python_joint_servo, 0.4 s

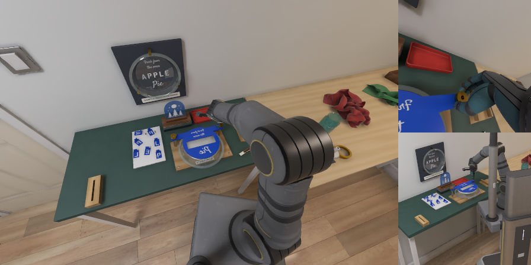R joints -35 15 -10 115 -46 33 82, 488 131 902, -1 0 -100, 93 -36 -1, 19, tips 12 24 104, 20 55 105, 5 57 105. Torso joints 496. Base. Camera 12 169 1460, 59 8 -80, 13 -99 0
arm.servo_j([-0.606, 0.262, -0.178, 2.000, -0.808, 0.567, 1.436])
arm.gripper.move(0.019)
arm.move_thumb(0.012, 0.024, 0.104)
arm.move_index(0.020, 0.055, 0.105)
arm.move_middle(0.005, 0.057, 0.105)
torso.move(0.496)
base.move(0.000, 0.000, 0.000)

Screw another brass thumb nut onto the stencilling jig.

arm.servo_j([-0.710, 0.512, -0.221, 1.644, -0.597, 1.139, 1.949])
arm.gripper.move(0.004)
arm.move_thumb(0.013, 0.035, 0.101)
arm.move_index(0.020, 0.050, 0.104)
arm.move_middle(0.004, 0.051, 0.103)
